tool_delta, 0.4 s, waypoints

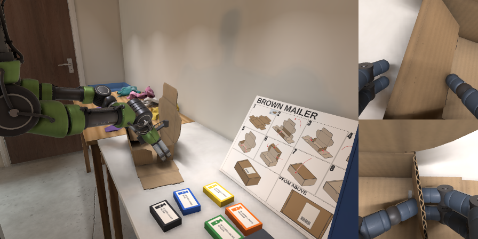R -56 415 768, 48 87 10, 40 -12 -91, 0, tips 0 -7 127, 12 7 130, -12 6 131. L -195 396 952, 52 83 21, 50 -10 -86, 71, tips 0 44 145, 12 -44 146, -12 -44 147. Base. Camera 1222, 0 32 95, 100 1 0

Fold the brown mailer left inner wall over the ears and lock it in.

R499500501500500500500t500514490i500489495m500486490 L526503521503520514501t500501501i500501500m500500499
